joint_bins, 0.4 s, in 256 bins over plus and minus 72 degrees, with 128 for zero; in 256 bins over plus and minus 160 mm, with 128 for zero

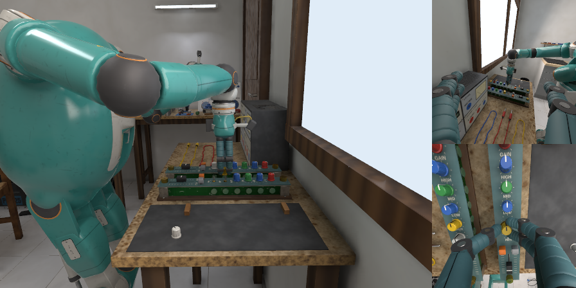R joints 68 48 -60 103 -105 93 -24, 439 -143 77, 1 0 -100, 1 -100 0, 6, tips 0 -12 145, 12 11 147, -12 13 146. L joints 19 38 37 111 -60 91 -128, 368 293 339, 29 -96 -7, -96 -29 4, 126, tips 0 75 145, 12 -74 147, -12 -74 147. Torso joints 485. Base. Camera 425 -809 314, -1 97 -25, 100 1 -2

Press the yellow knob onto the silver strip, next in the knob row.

128 127 127 126 128 129 128 0 128 137 123 128 120 124 128 120 124 128 128 128 128 128 128 128 255 128 128 128 128 128 128 128 128 128 128 128 128 128
